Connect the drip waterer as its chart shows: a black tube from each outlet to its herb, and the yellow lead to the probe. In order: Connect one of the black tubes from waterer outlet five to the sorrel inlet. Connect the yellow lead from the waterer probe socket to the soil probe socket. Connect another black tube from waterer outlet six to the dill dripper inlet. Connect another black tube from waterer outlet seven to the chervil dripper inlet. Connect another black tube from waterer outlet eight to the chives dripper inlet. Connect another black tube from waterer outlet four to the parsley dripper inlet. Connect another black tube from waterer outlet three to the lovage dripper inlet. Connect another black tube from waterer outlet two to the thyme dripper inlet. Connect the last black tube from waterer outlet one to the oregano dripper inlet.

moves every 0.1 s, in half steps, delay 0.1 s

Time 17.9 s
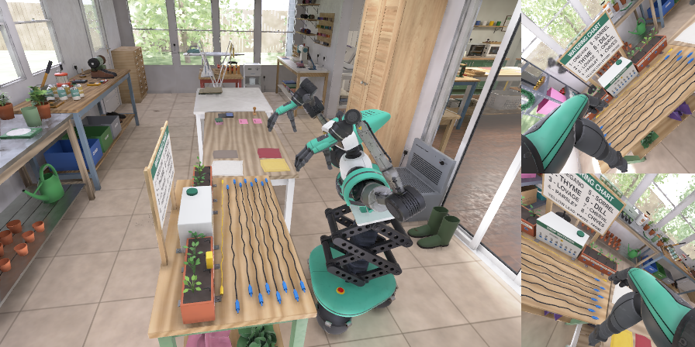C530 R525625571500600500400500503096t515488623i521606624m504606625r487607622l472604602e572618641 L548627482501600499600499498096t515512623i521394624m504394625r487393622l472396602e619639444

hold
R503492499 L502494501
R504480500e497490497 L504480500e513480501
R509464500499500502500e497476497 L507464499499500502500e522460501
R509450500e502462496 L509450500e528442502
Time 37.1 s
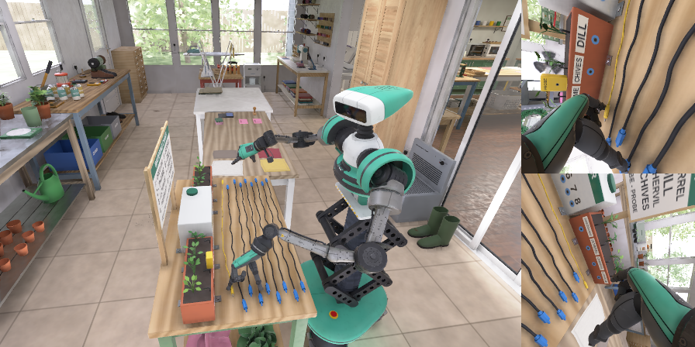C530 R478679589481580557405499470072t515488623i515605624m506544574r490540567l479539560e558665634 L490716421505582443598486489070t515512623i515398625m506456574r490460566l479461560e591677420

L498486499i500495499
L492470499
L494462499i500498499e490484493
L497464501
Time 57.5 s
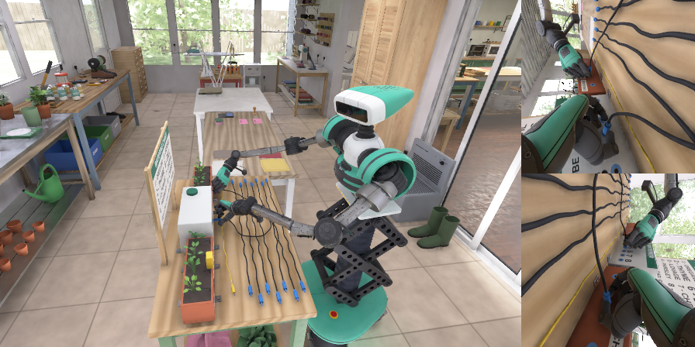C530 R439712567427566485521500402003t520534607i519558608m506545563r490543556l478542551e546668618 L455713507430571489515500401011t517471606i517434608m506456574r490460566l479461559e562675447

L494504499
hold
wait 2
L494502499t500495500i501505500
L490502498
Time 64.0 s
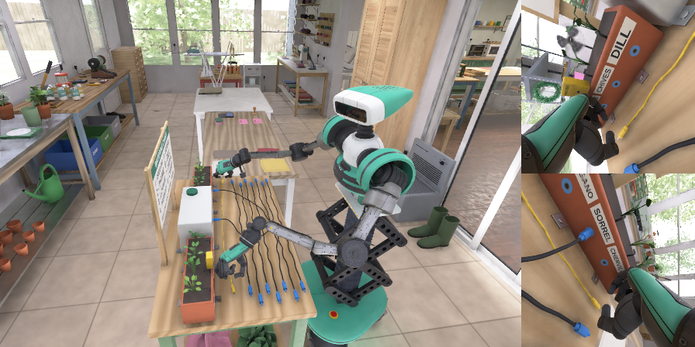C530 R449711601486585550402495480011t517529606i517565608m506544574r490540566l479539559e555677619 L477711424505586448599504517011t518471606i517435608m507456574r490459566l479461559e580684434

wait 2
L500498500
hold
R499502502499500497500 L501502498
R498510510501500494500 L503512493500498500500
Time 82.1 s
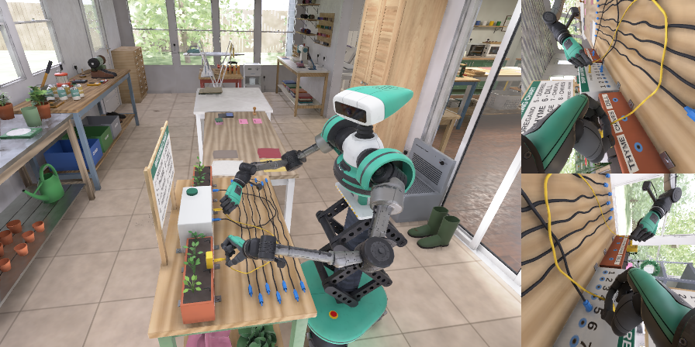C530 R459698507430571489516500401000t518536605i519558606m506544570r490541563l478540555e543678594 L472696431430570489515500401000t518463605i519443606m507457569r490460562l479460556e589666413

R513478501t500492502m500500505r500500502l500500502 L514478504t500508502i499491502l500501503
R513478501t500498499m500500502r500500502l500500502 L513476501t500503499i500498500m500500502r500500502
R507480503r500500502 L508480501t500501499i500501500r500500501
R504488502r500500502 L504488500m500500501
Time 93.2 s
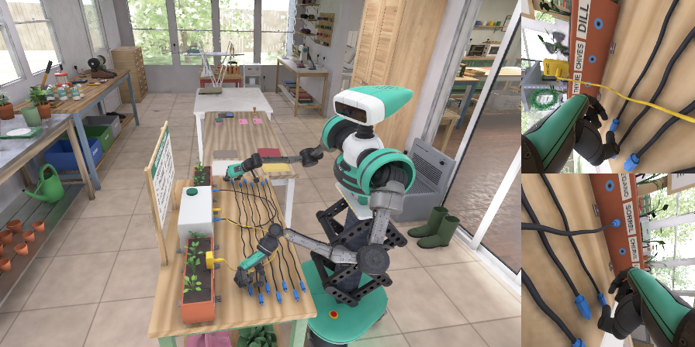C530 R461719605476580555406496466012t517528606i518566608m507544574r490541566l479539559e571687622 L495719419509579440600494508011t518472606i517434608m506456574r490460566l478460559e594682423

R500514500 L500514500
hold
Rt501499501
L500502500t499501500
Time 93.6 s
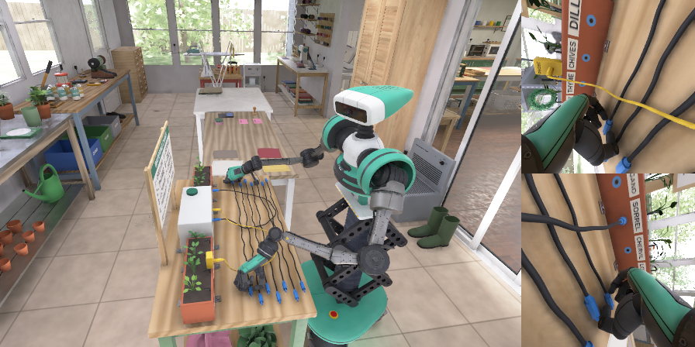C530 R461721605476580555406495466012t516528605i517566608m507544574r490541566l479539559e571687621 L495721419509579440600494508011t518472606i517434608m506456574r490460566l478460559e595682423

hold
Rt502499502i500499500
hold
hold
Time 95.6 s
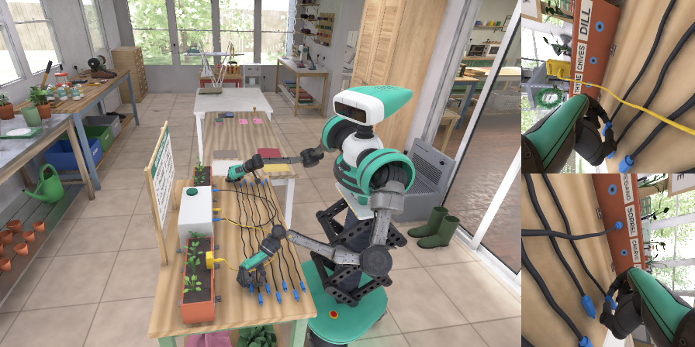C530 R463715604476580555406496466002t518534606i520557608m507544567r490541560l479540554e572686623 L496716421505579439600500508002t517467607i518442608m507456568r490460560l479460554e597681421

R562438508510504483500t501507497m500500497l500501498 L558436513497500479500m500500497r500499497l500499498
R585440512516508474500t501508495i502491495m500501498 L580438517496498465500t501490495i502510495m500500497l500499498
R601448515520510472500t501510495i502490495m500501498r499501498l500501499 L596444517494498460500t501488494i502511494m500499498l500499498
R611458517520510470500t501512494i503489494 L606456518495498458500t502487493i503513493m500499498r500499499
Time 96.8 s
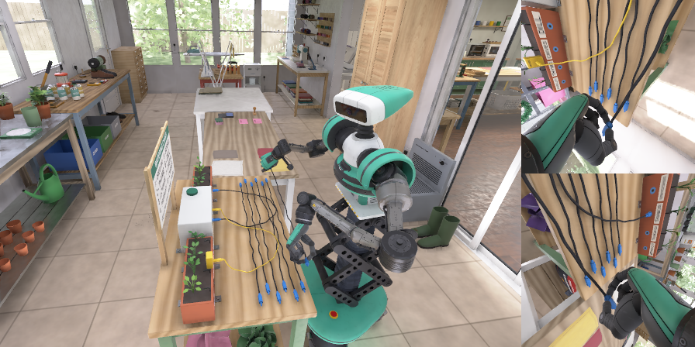C530 R514696603507566575413541473002t518534606i520557608m507545563r490543556l478542551e579680633 L542696433538559429584445500002t518467607i519443608m507455563r490457556l478458551e599653404

R438498380475450517500t501514493i501486492 L413498537513552515500e487504505
R436498379472448518500i501486491 L409500536514552517500
R436500381472448518500 L409500536514552517500
R436504381470448517500 L411502536514554517500
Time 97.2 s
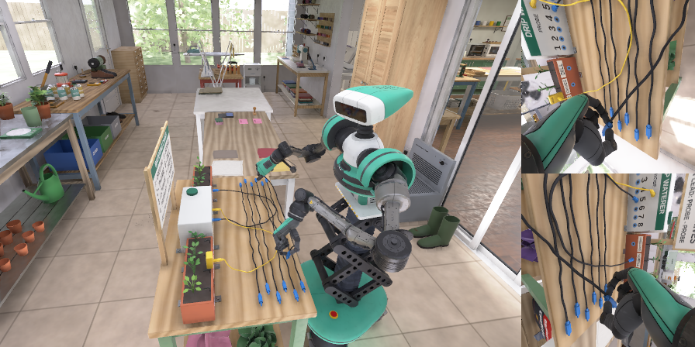C530 R500696577475576560425524438002t517535606i520557608m507545562r490543556l478542551e573685626 L523696440506568427582455465002t518467607i519443608m507455563r490457556l478458551e596654405

R438506386468446516500 L413504533519554517500
R440506391465446515500 L416508530522554514500
R439508398461446513500 L420510527525554513500
R440510400460446510500 L420510527525554513500
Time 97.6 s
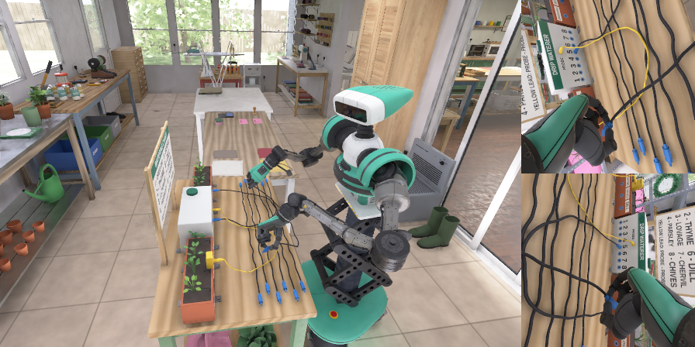C530 R486698553451582528452502412002t517535606i519557608m507545562r490543556l478542551e569687620 L505698448473576440566469432002t517467607i519443608m507455563r490457556l478458551e596655406

R440514400460446510500 L419512524525554513500
R438516399462444511500 L417514524525552512500
R436516403462446511500 L419516523525552512500
R437514412463450509500e448498437 L423514520525550513500
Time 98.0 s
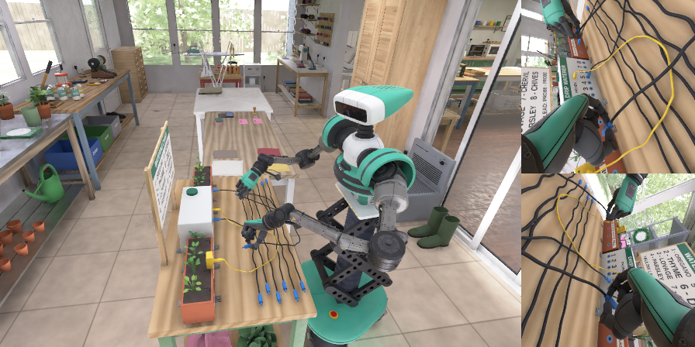C530 R474701531443581486490476403002t517535606i519557608m507545562r490543556l478542551e560686613 L487701454451581468537487408002t517467607i519443608m507455563r490457556l478458551e590658409

R439512431470462508500e454502428 L430512514519538511500
R445512451481478507500e460498433 L438512507512522508500
R451512473489490504500e469492448 L446514502505510504500
R456512486 L452512498
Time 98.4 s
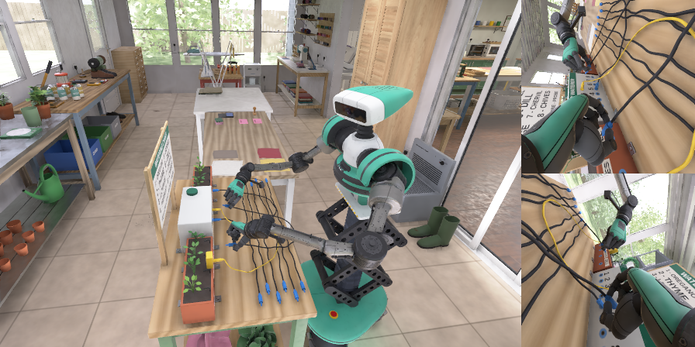C530 R462704516446574460513460409002t517535606i519557608m507545562r490543556l478542551e551685600 L473704458441580490516499401002t517467607i519443608m507455563r490457556l478458551e581663415

R468510494t503513493 L469510497
R484506497t503509495i502490494 L486506498500500500500
Rt502507497i501492496 Lt502489494i501511493
Rt502505498i501494497 Lt501493496i500507495
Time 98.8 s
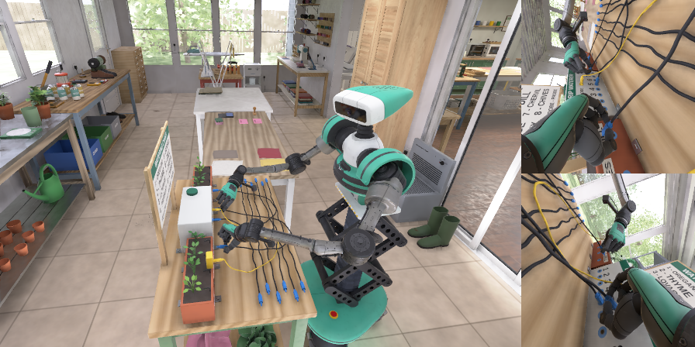C530 R456706515446573458514459410002t518534606i519557608m507545562r490543556l478542551e549684596 L467706457441580491515499401002t517467607i519443608m507455563r490457556l478458551e577664418

L500498500
hold
Ri501493496
R500504500500498500500 L500504500501500498500
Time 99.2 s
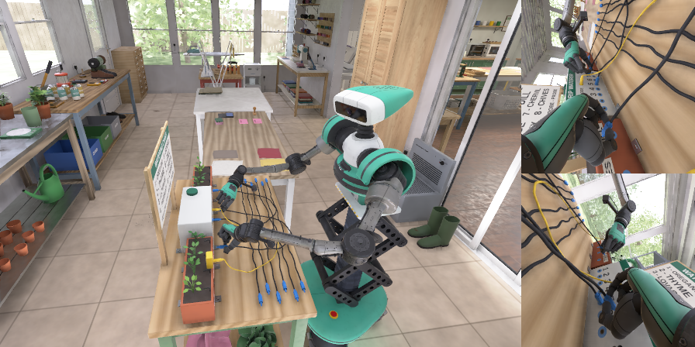C530 R456706515446573458514459410003t519534606i519557608m507545562r490543556l478542551e549684596 L467706457441580491515499401003t518467607i518442608m507455563r490457556l478458551e577664418

R502518501501494498500 L500514500501504494500
R500532500502492495500 L499524502503506488500
R498538499501490494500 L497530503501506487500
R495534498500492496500 L493528501500504489500
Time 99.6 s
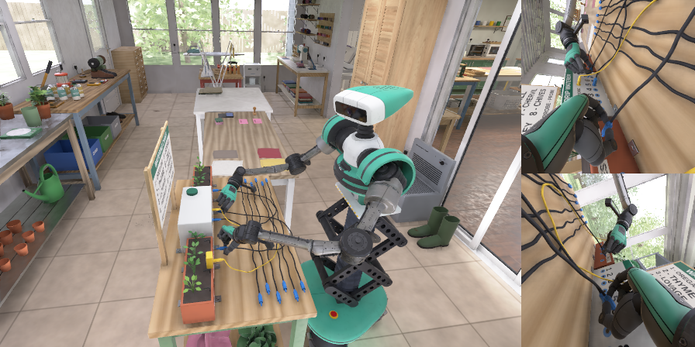C530 R457711515449575457517459410003t519534606i519557608m507545562r490543556l478542551e548683593 L467710457445583493512500401003t518467607i518442608m507455563r490457556l478458551e574664421

R495520498 L493516501
R494506499 L494506499501500498500
R494500499 L495500498
R492500499 L494498499
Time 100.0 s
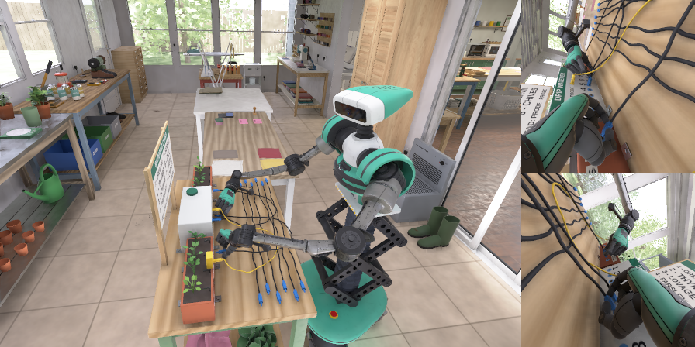C530 R455715515452575455519459411003t519534606i519557608m507545562r490543556l478542551e546683591 L465713457448585494511500401003t518467607i518442608m507455563r490457556l478458551e572665423

R492500499 L494498499
R494500499 L494500499
R494498499 L494500499
R494496499497500501500 L494498499501500503500
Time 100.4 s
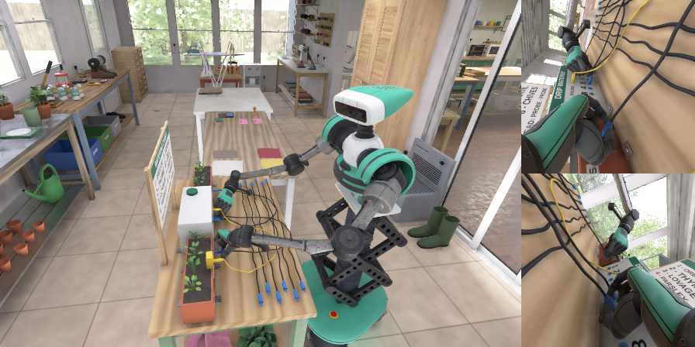C530 R454715514452575455519459411003t519534606i519557608m507545562r490543556l478542551e545682589 L464713457448585494511500401003t518467607i518442608m507455563r490457556l478458551e571665424

R493496501489504506500t499506497 L495498498507500508500
R495496502481506509500 L495498498511500514500
R494494504477508512500t499508496i501492495 L495498498511498518500
R492492503483510512500t500510495i501490494 L493496497504498520500t500491495i502509495
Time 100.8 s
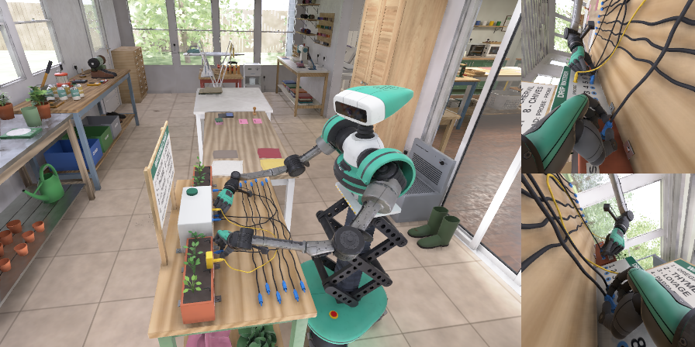C530 R453714514448569450518452414003t519534606i519558608m507545562r490543556l478542551e548685588 L463713457442582498511506401003t518467606i518442608m507455563r490457556l478458551e573667424

R492494503507508514500t500511494i502488493 L493498497492500514500t500489495i502511495
R493496501523506513500t501513494i503487492 L492498499483500508500t500487494i503512494
R493498501518502508500t500514492i503486491 L491498500487500505500t500486492i503514492
Ri503485491 Lt500484492i501515491
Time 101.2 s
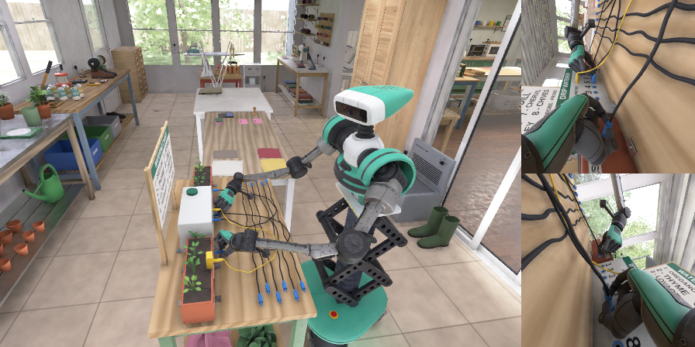C530 R452713515439566456519458411003t519534606i518558608m507545562r490543556l478542551e549686590 L462712456436576494511501401002t519467606i524444608m507455563r490457556l478458551e575668423

R495498502 Lt500484491
L496498500
Rt499515492 Lt501483490i504516490
R495498502t501521487i504479485 L495498498t502477485i505521485
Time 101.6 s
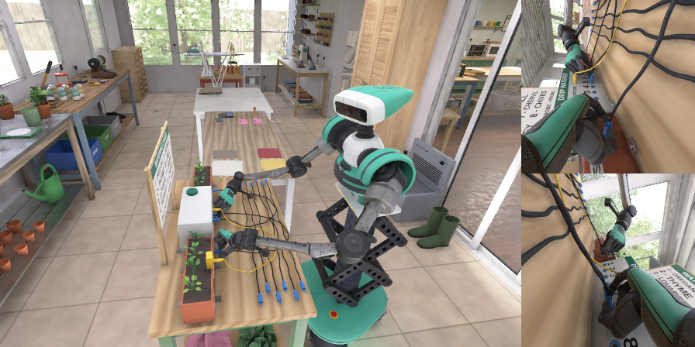C530 R452713515439566456519459411002t519534606i519558608m507545562r490543556l478542551e549685590 L462713457435576493510500401003t519467607i518443608m507455563r490457556l478458551e574668423

R491498500t501522486 L492498499t502476484i505522484
R488498501t501523486i504477484 L490498498t502475483i506523483
R486498502 L487498494i505523483
R483498503 L485500493t501475483
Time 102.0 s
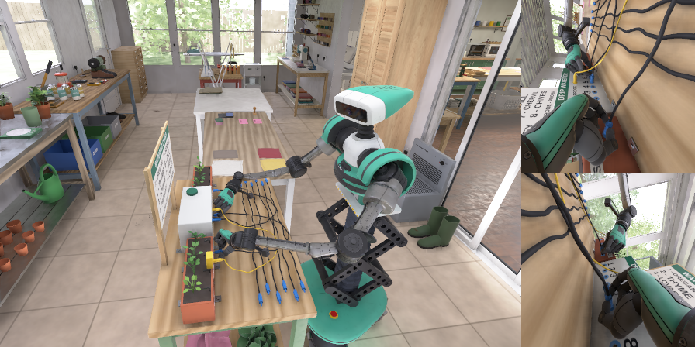C530 R452713515439566456519459411002t520534606i519558608m507545562r490543556l478542551e549685590 L462713457435576493510500401003t520467607i518443608m507455563r490457556l478458551e574668424

R481498502 L484500493
R479500503 L484500493
R479500503 L484500493
R479498503 L482500492
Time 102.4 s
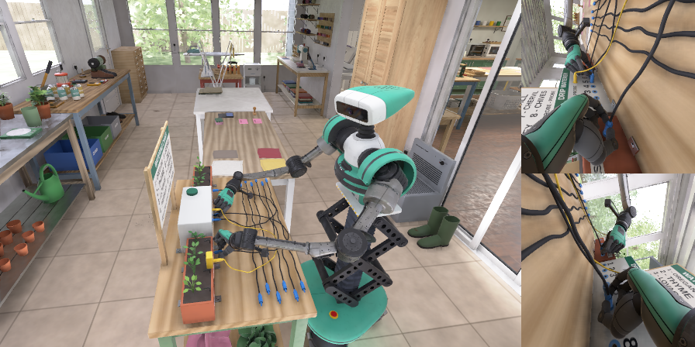C530 R451713515440566456520459411001t521535605i519558608m507545562r490543556l478542551e548684589 L461712457435576494510500401002t520466607i519443608m507455563r490457556l478458551e573668424

R479498503
L484500493498498499500
R479496503 L485500493
hold
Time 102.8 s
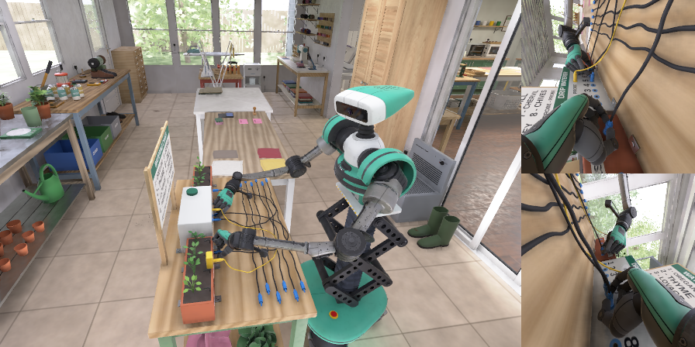C530 R451713514440567456520459411000t521537604i519558608m507545562r490543556l478542551e548684588 L460713457436576493510500401002t520466607i519443608m507455563r490457556l478458551e572667425

R479496503 L485500493
hold
R479496503
hold
hold
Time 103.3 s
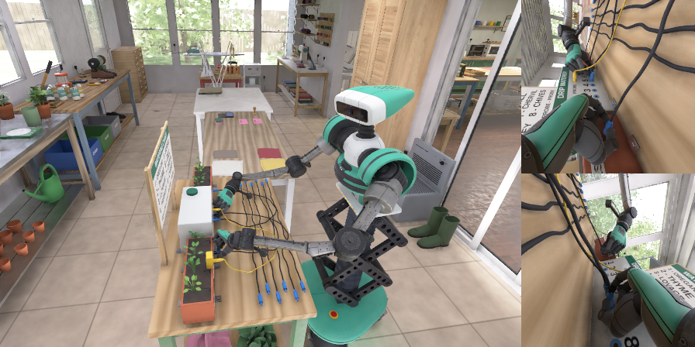C530 R451714514440566456520459411000t521538603i519558608m507545562r490543556l478542551e547684588 L460713457436576493510500401002t520466607i519443608m507455563r490457556l478458551e572667425

L485498493
hold
hold
R485490504 Lt499475483
R489490506
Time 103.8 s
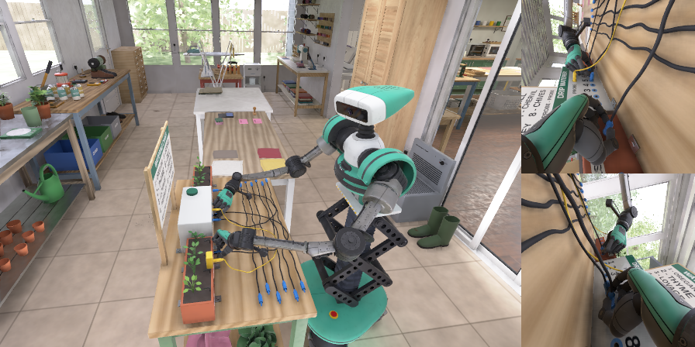C530 R450714514439566456520459411000t521539603i519557608m507545562r490543556l478542551e548684588 L460713457436576493510500401002t520466607i519443608m507455563r490457556l478458551e572667425

R488488508484502497500
R487490509461502493500 Lt501475483
R484490510463502494500t500518490i504480485
hold
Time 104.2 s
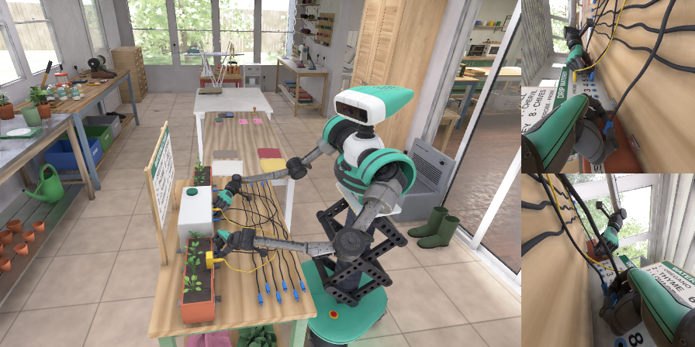C530 R451713514441560445518443420000t521541603i520552607m506546561r490543556l478542551e549686585 L460713457436576493510500401002t521466607i519443608m507455563r490457556l478458551e572667425

R483490508516502503500t500518488i504480484
R484490506549502509500t500519487i505479484
R484492506549502509500e477474540
Rt499520486
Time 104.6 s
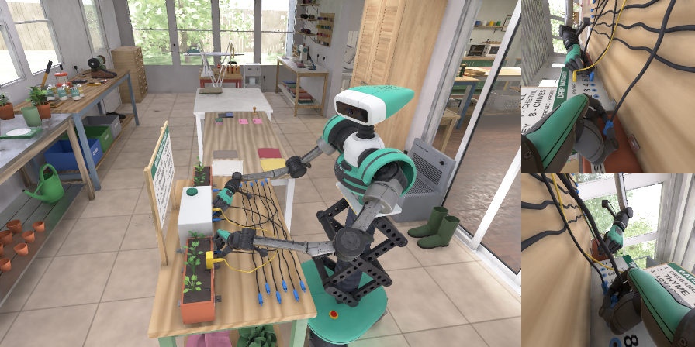C530 R450713515439568459520463409000t522542605i519551607m506545561r490543556l478542551e547683590 L460713457436576493510500401002t521466607i519443608m507455563r490457556l478458551e572667425

R482494510484502497500i505480484
R480496511451502493500
R480496511451502493500
Rt500521485
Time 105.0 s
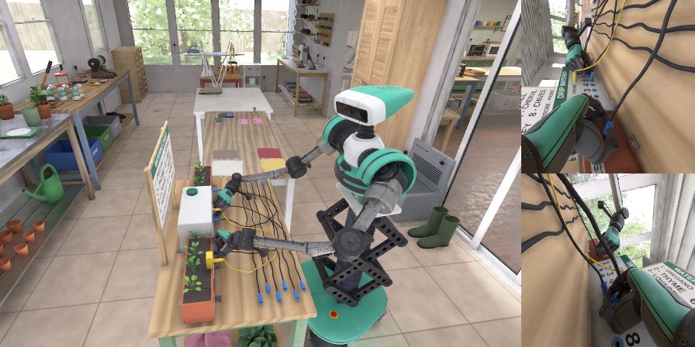C530 R450713514441560446518444419000t522542605i519551607m506546561r490543556l478542551e549686586 L460713457436576493510500401002t521466607i519443608m507455563r490457556l478458551e572668425

R480496504514502502500
R482496501549502509500i505480483
R482496501549502509500
hold
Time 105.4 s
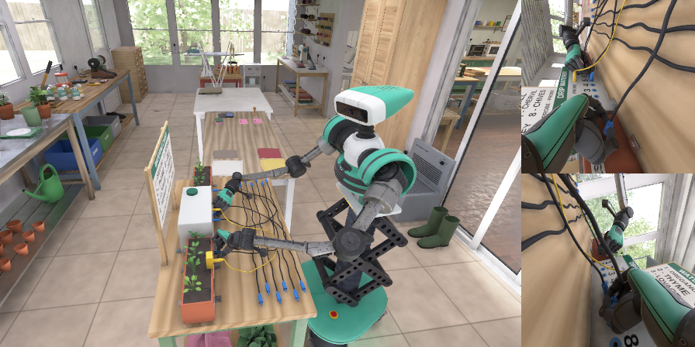C530 R450713515439568459520463409000t522542605i519551607m506545560r490543556l478542551e547683590 L460713457436576493510499401002t521466607i519443608m507455563r490457556l478458551e572668425

R481494502500502500500
R480496504488502497500
R482496505487502499500
hold
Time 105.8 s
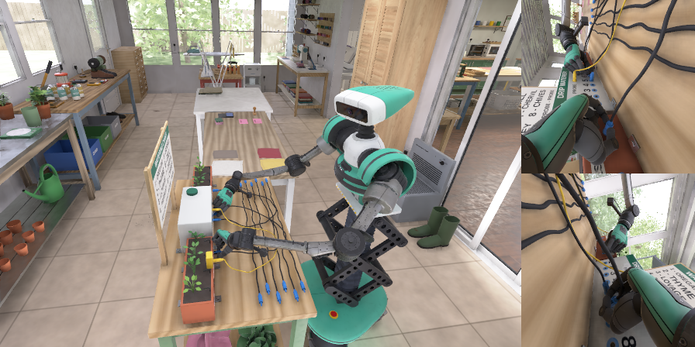C530 R450713515439567457519460410000t522542605i519551607m506545561r490543556l478542551e547684589 L460713457436576493510500401002t521466607i519443608m507455563r490457556l478458551e572668425

hold
R485498504
R489502504
R492506503
R495508502
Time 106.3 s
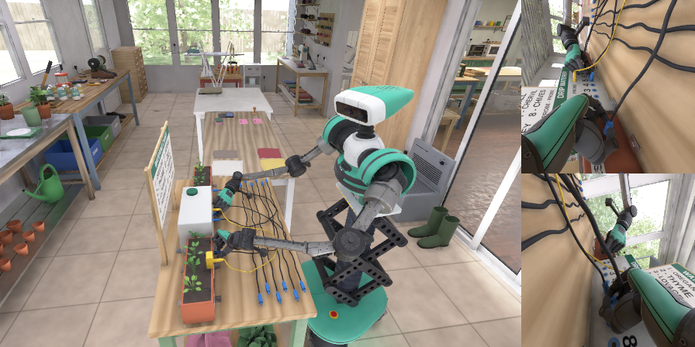C530 R450713515438566457519459411000t522542605i519551607m506545561r490543556l478542551e548684590 L460713457436576493510500401002t521466607i519443608m507455563r490457556l478458551e572667425

R499510502
R500510500
R501508498
R501506498t499519485i505481484
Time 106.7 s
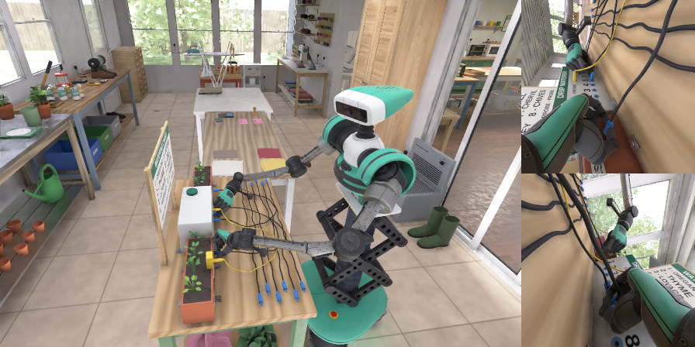C530 R451714515438566457518459410000t522543605i519551607m507545561r490543556l478542551e549685590 L460713457436576493510499401002t521466607i519443608m507455563r490457556l478458551e572667425

Rt499516489i504484488
R498502499t498512492i503487491r500501499l500501499
Rt497509494i502490493
hold
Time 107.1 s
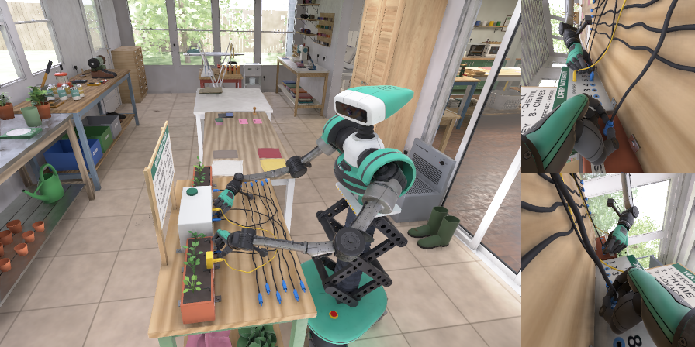C530 R451715515438566457518459410000t522542606i519551608m507545562r490543555l478542550e549685590 L460713457436576493510499401002t521466607i519443608m507455563r490457556l478458551e572667425

hold
Rt497510493i502488492r500500501l500499501
Rt498513491i503486490
R496502498t498515489i503484488
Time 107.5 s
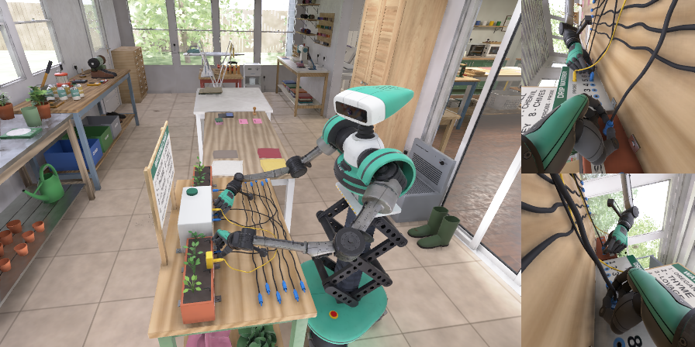C530 R451715515438566457518459410000t522542606i520551608m507545562r490543555l478542550e549685590 L460713457436576493510500401002t521466607i519443608m507455563r490457556l478458551e572667425

Rt499517488i504483487l501500500
Rt500519486i505481485
R496502500t500521483i505479482
Rt499517487i504483486m500501499r499501498l500501499
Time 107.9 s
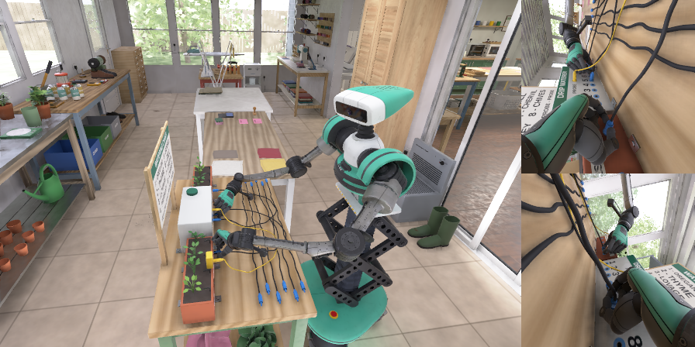C530 R451715515438566457519459410000t521542606i519551608m507545562r490543556l478542551e549685590 L460713457436576493510499401002t521466607i519443608m507455563r490457556l478458551e572667425

R500500504501498498500t499513491i503487490m500501498l500501498 L491498496
R507496514505498498500t499513490 L496498498
R511494525512500499500t500520484i505481483m500500501l501500500 L500498500
R513496530516500499500t500521483i505480482r500500501l500499501
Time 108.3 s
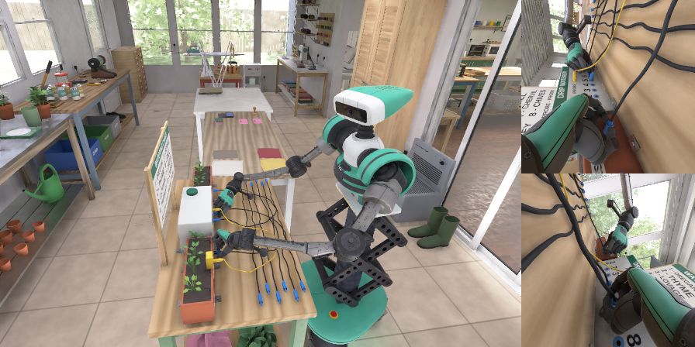C530 R452714517439568459519462410000t521542606i519551608m507546560r489544554l478543549e549685593 L460713457435576493511499401002t521466607i519443608m507455563r490457556l478458551e573668424

R510504531521498497500t500521484m500499502e494484537
R506510531529496498500
R501516527532498497500l501500501
R500520520529498498500t500519485i505482484m500501500r500500499l501501500
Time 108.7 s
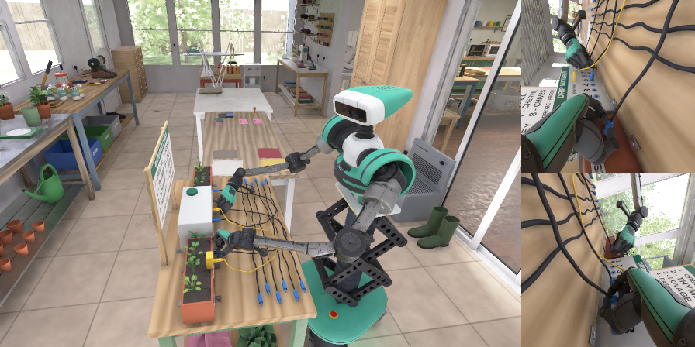C530 R454715524440574470520478405000t521542606i519551608m507545562r490544555l477542550e547682600 L460713457435576493511499401002t521467607i519443608m507455563r490457556l478458551e573668424

R500522515525498498500t499515489i504485488m500501498r500501498l500501499 L500498500
R500522511522498499500t499510492i503490492l500501498
R500516504516500499500t498505495i502494495m500501498r500501498
R502508501t497500498i501499498m500501498r500501498l500501498
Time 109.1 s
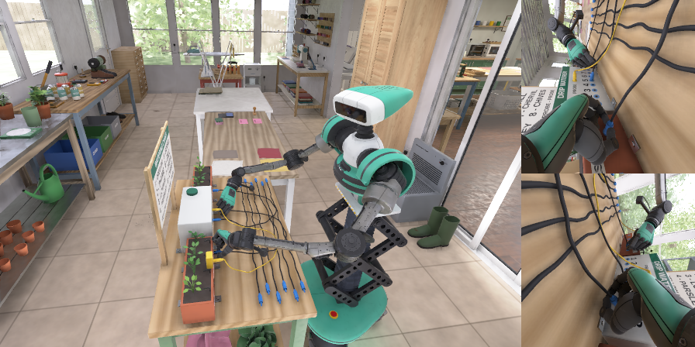C530 R454720527441579483521494402000t521542605i519551607m507546560r490544554l477543549e545679600 L460713457435576493511500401002t521467607i519443608m507455563r490457556l478458551e573668424

R500502500t496497499i499501499m500500501r500500501l501500501
Ri497502500m500498504r500499503l501498503
R500498500m500498506r500498504l501498505
Rt500504498i500496498m500498506r500498504l501498504
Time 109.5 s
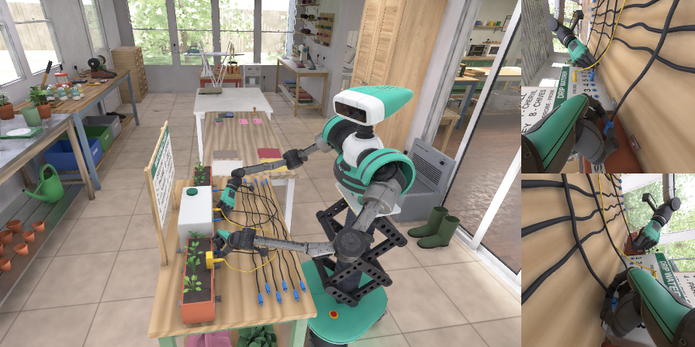C530 R454721527442580484520496402000t518538605i520553607m507545562r490543556l478542550e545679599 L460713457435576493511499401002t521467607i519443608m507455563r490457556l478458551e573668424

Rt501513493i502488492m500500502r500499502l500499501
R500500500t501511494i502492494m500500502r500500502l501500502
R500502500t500500498i500504499m500500503r500500502l500500503
Rt499489502i498516502m500499508r500497504l500499503
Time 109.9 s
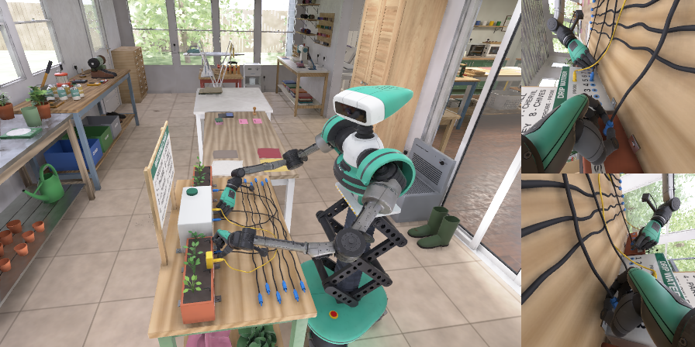C530 R454721527442580484520495402000t519540605i520550606m507545564r490542559l478541554e545679599 L460713457435576493511499401002t521467607i519443608m507455563r490457556l478458551e573668424

Rt499486501i498518503m500499506r500498506l500499502
Rt498488501m500500504l500500502
Rm499500506r500501503
Rt500499500i500501500m500500504l500500502
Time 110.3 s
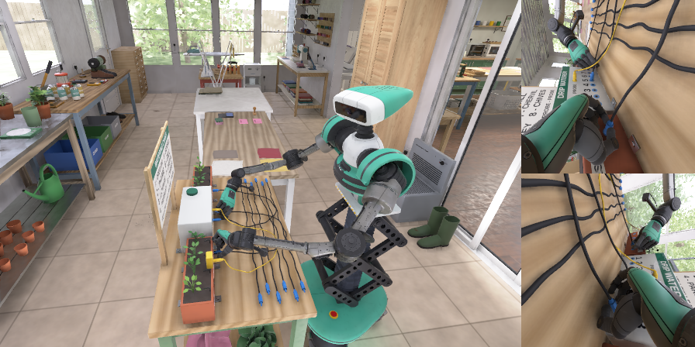C530 R454721527442580484520495402016t518525606i518568608m507544571r490540565l478540557e545679599 L460713457435576493511500401002t521467607i519443608m507455563r490457556l478458551e573668424

Rt500502500i500499500
hold
Rl501500501
Rt500501500
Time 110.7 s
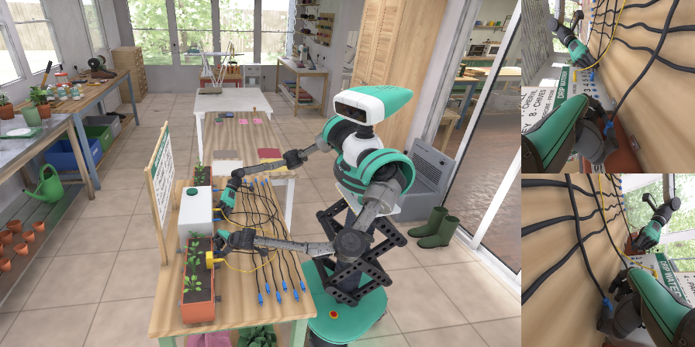C530 R454721527442580484520495402015t517526607i518568608m507544574r490540566l478540558e545679599 L460713457435576493511499401002t521466607i519443608m507455563r490457556l478458551e573668424

Ri500499500
Rt500501500l500499501
hold
Lt499475482i505523482
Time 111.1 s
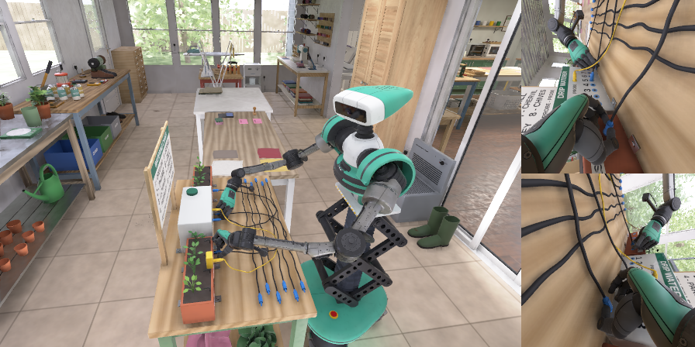C530 R454721527442580484520495402013t517527607i518567608m507544574r490540566l479539560e545679599 L460713457435576493511499401002t521466607i519443608m507455563r490457556l478458551e573668424

hold
hold
R504498502
hold
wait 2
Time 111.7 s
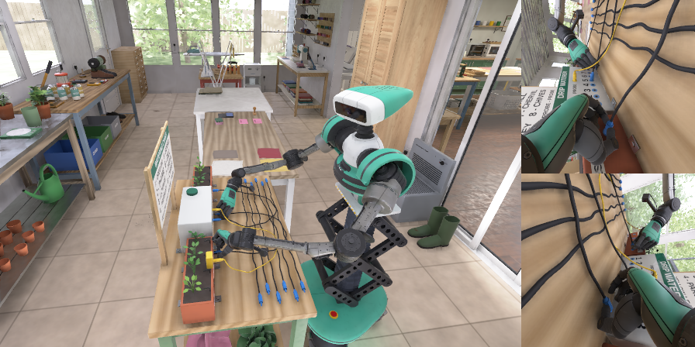C530 R454721527442580484520495402013t517527607i518567608m507544574r490540566l478539560e545679600 L460713457435576493511500401002t521466607i519443608m507455563r490457556l478458551e573668424

hold
R499500502
R499502506
R499504506
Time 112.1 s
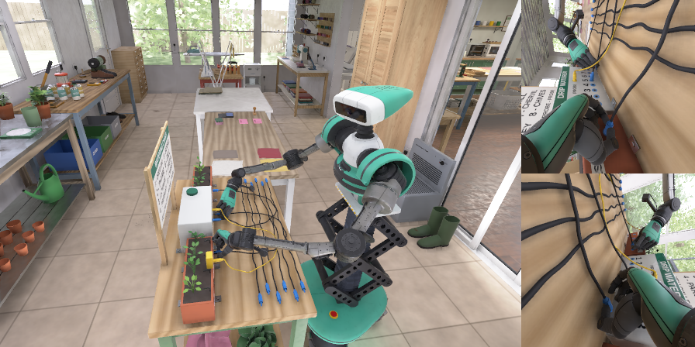C530 R454721527442580484520495402013t517527607i518567608m507544574r490540566l478539560e545679600 L460713457435576493511500401002t521466607i519443608m507455563r490457556l478458551e573668424

R500508504
hold
hold
hold
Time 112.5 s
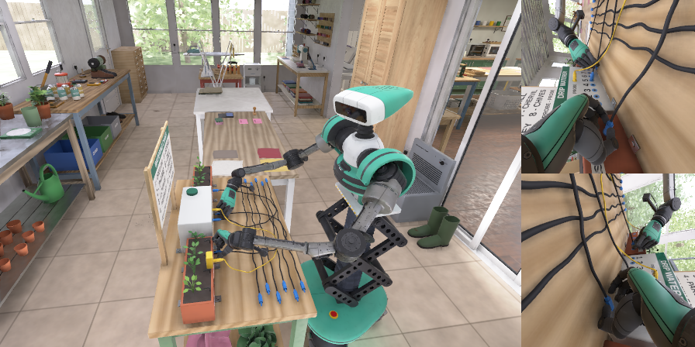C530 R454722528442580484520495402012t517528606i518567608m507544574r490540566l478539560e546679600 L460713457435576493511500401002t521466607i519443608m507455563r490457556l478458551e573668424

R502502505t501503501i500495500
R502500510
R503498508t501503500i500494499
Rt501502500i501494500
Ri501495500
